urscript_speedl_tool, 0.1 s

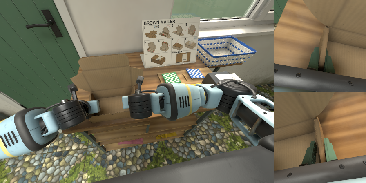R -16 437 316, -12 74 66, 99 2 15, 21. L -219 446 287, -9 75 65, 99 -1 15, 9. Base. Head -10 50. Camera 472, 0 77 64, 100 0 0

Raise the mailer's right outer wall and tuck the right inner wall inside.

speedl(in_tool([0.010, 0.007, -0.010, 0.00, 0.00, 0.00]), a=5) # right
rq_move(255) # right
speedl(in_tool([0.000, 0.000, 0.000, 0.00, 0.00, 0.00]), a=5) # left
rq_move(255) # left
set_base([0.000, 0.000, 0.00])
set_head([0.00, 0.00])
